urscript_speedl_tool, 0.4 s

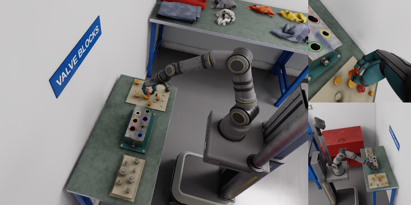R 50 908 779, 0 100 0, -99 0 15, 14, tips 13 25 104, 20 52 105, 6 52 105. Base. Camera 1018, 7 78 62, 100 -9 0

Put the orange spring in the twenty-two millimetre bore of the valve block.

speedl(in_tool([0.228, 0.053, -0.071, 0.00, 0.00, 0.00]), a=5)
rq_move(253)
set_thumb([0.000, 0.000, 0.000])
set_index([0.000, 0.000, 0.000])
set_middle([0.000, 0.000, 0.000])
set_base([0.000, 0.000, 0.000])
